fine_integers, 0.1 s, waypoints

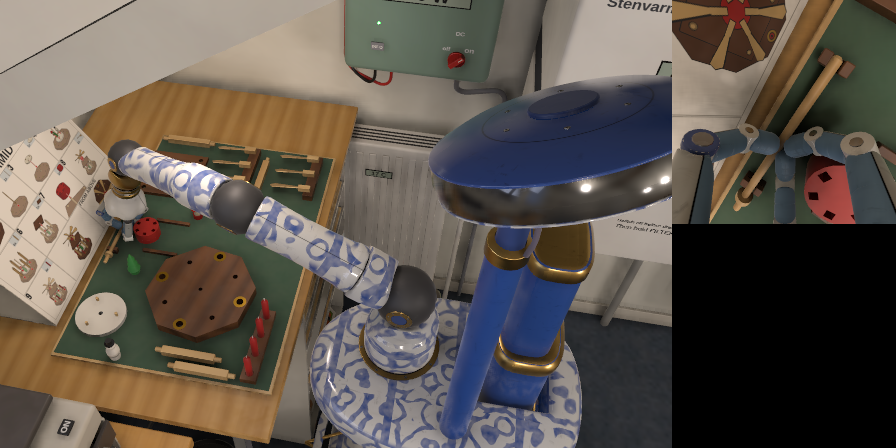R 719 -194 817, 26 0 -97, -97 1 -26, 4, tips 0 -13 132, 7 5 133, -7 5 133. Base. Camera 52 721 2062, 12 -63 -77, -98 -19 0
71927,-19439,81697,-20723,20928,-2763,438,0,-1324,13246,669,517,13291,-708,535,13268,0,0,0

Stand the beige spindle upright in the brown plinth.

71937,-19436,82395,-20726,20927,-2766,0,0,-878,12993,170,157,12873,-292,173,12866,-33,19,0
